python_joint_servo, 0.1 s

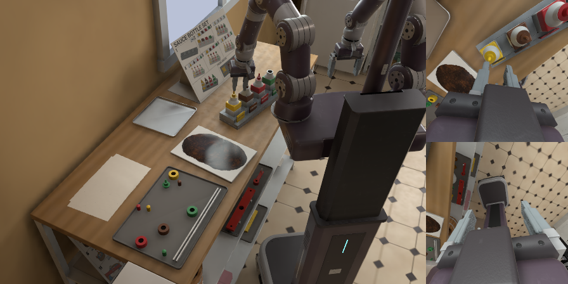R joints -18 11 14 126 0 29 18, 335 -100 262, 0 0 -100, 0 -100 0, 94. L joints 18 14 41 103 1 14 -20, 400 298 181, 14 4 -99, -1 -100 -4, 32. Torso joints 878. Base. Camera -969 575 1165, 73 -9 -68, -12 -99 0
right.servo_j([-0.310, 0.188, 0.249, 2.206, 0.001, 0.500, 0.309])
right.gripper.move(0.094)
left.servo_j([0.314, 0.243, 0.711, 1.794, 0.025, 0.249, -0.346])
left.gripper.move(0.032)
torso.move(0.878)
base.move(0.000, 0.000, 0.000)

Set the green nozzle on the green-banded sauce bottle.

right.servo_j([-0.311, 0.187, 0.250, 2.206, -0.002, 0.500, 0.313])
left.servo_j([0.471, 0.225, 0.741, 1.853, -0.045, 0.209, -0.439])
